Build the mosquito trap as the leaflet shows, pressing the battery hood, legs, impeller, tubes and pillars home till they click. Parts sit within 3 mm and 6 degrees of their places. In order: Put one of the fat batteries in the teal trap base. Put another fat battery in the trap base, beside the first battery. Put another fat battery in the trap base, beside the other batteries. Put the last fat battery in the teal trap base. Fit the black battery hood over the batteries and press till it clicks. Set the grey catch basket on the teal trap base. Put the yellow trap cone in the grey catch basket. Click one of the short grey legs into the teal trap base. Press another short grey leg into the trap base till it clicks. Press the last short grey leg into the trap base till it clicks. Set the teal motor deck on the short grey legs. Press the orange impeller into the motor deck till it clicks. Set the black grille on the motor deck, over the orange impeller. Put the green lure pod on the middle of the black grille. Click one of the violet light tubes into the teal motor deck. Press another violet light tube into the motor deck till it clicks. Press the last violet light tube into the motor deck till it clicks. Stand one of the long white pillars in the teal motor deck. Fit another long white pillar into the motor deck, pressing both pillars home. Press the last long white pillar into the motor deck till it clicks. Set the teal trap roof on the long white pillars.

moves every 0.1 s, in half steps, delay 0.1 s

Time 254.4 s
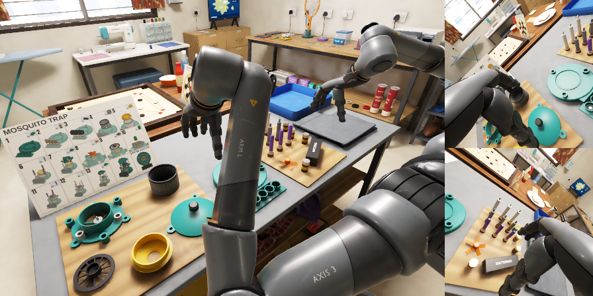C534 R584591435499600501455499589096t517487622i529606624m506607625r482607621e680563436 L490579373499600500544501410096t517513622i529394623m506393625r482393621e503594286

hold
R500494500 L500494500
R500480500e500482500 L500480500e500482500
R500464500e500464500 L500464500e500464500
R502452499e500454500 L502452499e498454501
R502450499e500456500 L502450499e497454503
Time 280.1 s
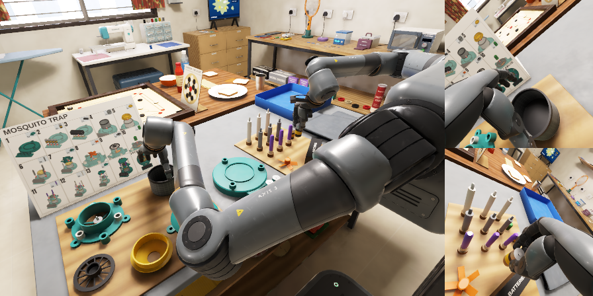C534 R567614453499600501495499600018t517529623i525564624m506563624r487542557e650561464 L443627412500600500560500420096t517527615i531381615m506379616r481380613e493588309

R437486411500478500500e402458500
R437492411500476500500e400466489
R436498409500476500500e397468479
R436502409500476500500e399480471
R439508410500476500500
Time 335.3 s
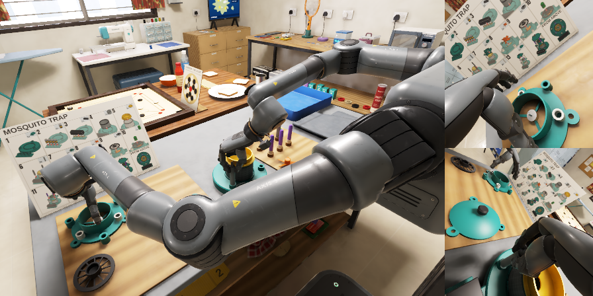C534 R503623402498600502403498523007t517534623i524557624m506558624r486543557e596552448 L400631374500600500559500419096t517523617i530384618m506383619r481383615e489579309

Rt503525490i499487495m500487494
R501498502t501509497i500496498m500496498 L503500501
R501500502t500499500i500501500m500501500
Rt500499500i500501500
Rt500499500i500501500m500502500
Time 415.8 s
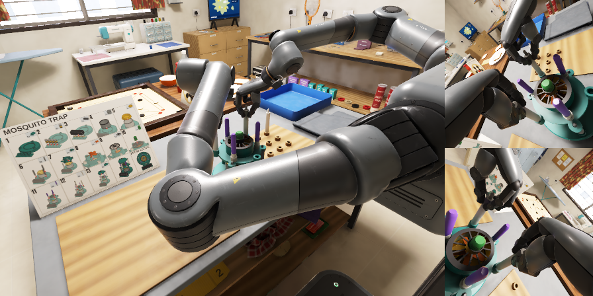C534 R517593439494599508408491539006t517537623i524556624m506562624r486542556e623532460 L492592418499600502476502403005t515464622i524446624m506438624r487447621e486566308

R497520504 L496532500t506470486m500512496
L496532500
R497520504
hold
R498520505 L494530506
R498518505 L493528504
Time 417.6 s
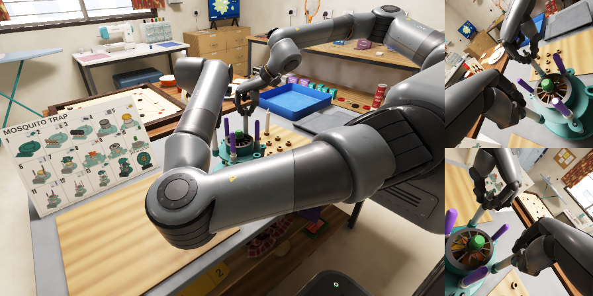C534 R516592440495600508408493539007t517536623i524557624m506563625r486543556e624531460 L492592418500600500476500403005t515464622i524447624m506437625r487447621e486566308

Rt500498500i500502500m500502500
Rt500498500i500502500m500502500
R500500500t500493500i501507500m500505500r500499502 L498502501
R500498500t500488501i501514500m500511499r500498505
R500490500t500487501i501515500m500512499r500497506 L500502500
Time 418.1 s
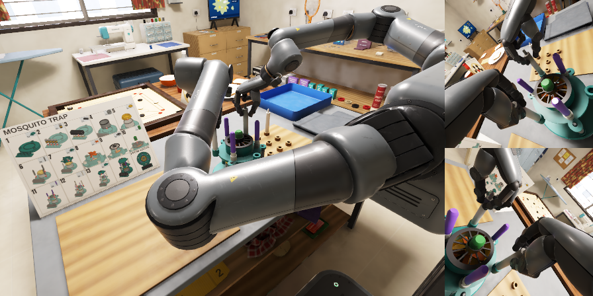C534 R517592440495600508408493539019t517531623i525563625m506568625r486543557e624531460 L491592418500600501476500403005t515464622i524447624m506437625r487447621e486566308

R498468501t500491500i501509500m500506499r500498507
R499448503i500503500m500499500r500499505
R503446505500502500500r500500504
R508456514499504498500i500499500e511478496
R519476538499510498500
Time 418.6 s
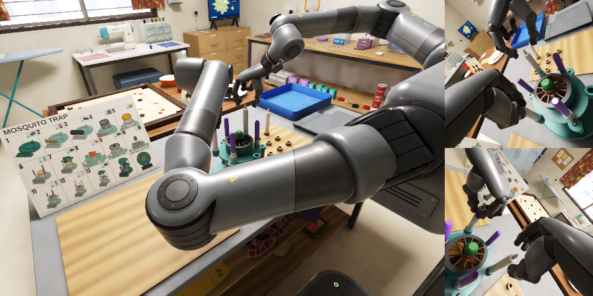C534 R517581440495600508409493540038t517520623i526575625m506575625r487540566e625528459 L492592418500600501476501403005t515464622i524447624m506437625r487447621e486566308

R530498563497514499500
R541516582495514498500
R547524593496514497500
R546530596497514499500
R544534592497514499500
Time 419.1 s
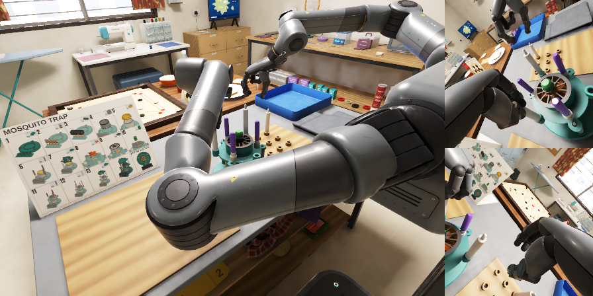C534 R527583460497600505414495551038t517520623i526574625m506574625r487540567e635529461 L492592418500600501476501403005t515464622i524447624m506437625r487447621e486566308

R545540589497514499500
R545542589497514499500
R545546589497514499500
R542552584497512499500
R538560577497512499500
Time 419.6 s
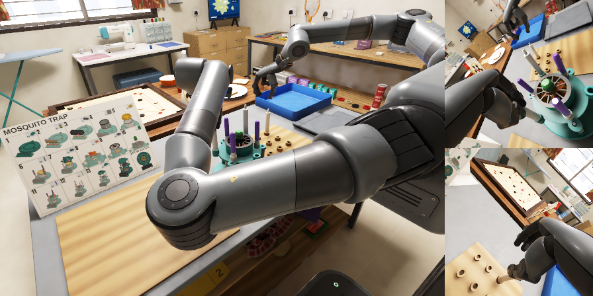C534 R539594484499600502421497562038t517520623i526574625m506574625r487540567e646535463 L492592418500600501476501403005t515464622i524447624m506437625r487447621e486566308

R533566568497514499500e506520503
R521564543499510498500
R508554518500506500500
R501532506
hold
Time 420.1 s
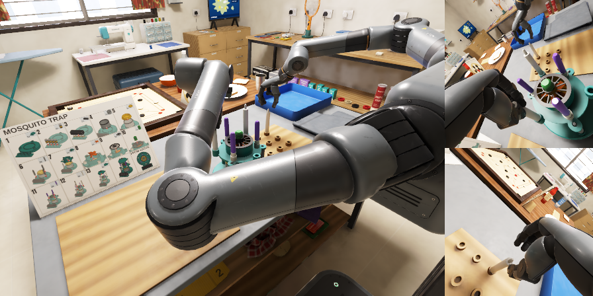C534 R545610496499600501427499568038t517520623i526574625m506574625r487540567e648541464 L492592418500600501476500403005t515464622i524447624m506437625r487447621e486566308

R500500500
hold
R500500500
R500504500t500502500i500497500m500497500
R500524500t500504500i500495500m500495500
R498544501499500498500m500495500 Lm500513494
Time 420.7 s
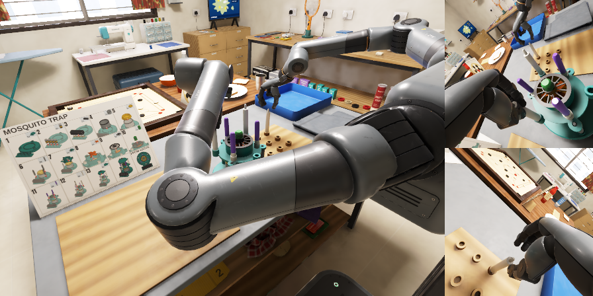C534 R545610497499600501427499568037t517520623i526573625m506574625r487540567e648542464 L492592418500600501476501403005t515464622i524447624m506437625r487447621e486566308

R498550501t500504500i500495500m500495500
R500546500t500503500i500495500m500495500
R501530502t500503500i500495500m500495500
R500516500t500503500i500495500m500495500
Rt500504500i500495500m500495500
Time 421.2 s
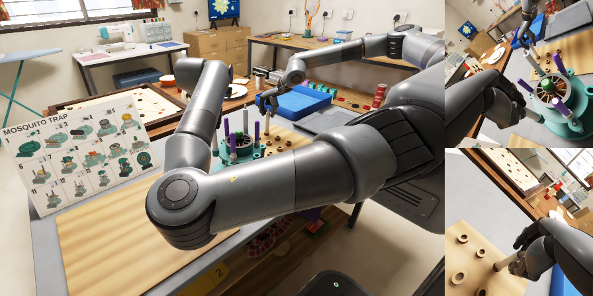C534 R545621497500600500427500568024t517525623i525565625m506565625r487540567e646546464 L492592418500600501476500403005t515464622i524447624m506437625r487447621e486566308

R500502500i500495500m500495500
Rt500504500i500495500m500495500
Rt500504500i500495500m500495500
Rt500502500i499495500m500497500
R500498500t500499500i499494500m500500499
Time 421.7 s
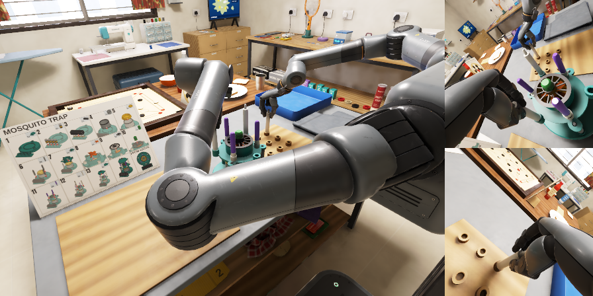C534 R545622497500600500427500568013t517529624i524558625m506559625r487540567e646546464 L492592418500600501476500403005t515464622i524447624m506437625r487447621e486566308

R498484501t500505499i500498499m500497499
R499466498500498500500t501512497i500497498m500495498r500500498
R502448492500494500500t502514497i500497498m500494498r500500497
R507436480500490500500
R513430457500484500500i500494498m500493497r500500497
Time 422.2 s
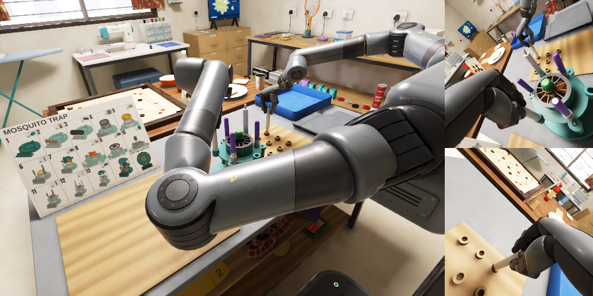C534 R545613495500600501425499566010t517531624i524557625m506558625r487540564e649542464 L491592418500600500476500403005t515464622i524447624m506437625r487447621e486566308

R517432436500480500500t501511497r500500497
R518436421500478500500t501512497
R516444413500478500500t501514496i499493498m500492497r500500497
R512450409500478500500t501515495i499492497m500491496
R507456405500478500500t501516495r500501497e521474488
